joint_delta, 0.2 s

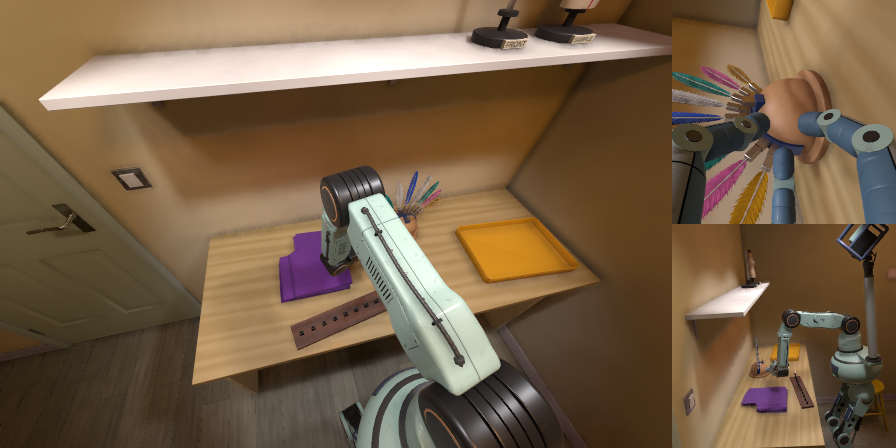R joints -2 67 100 -97 72 14, 479 -220 97, 19 -94 -29, 31 34 -89, 26, tips 0 -21 147, 19 10 146, -18 10 146. Torso joints 304. Base. Camera 42 179 834, 60 -26 -76, -40 -92 0

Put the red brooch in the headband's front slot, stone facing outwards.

R494505464582503515501t500500500i500500500m500500500
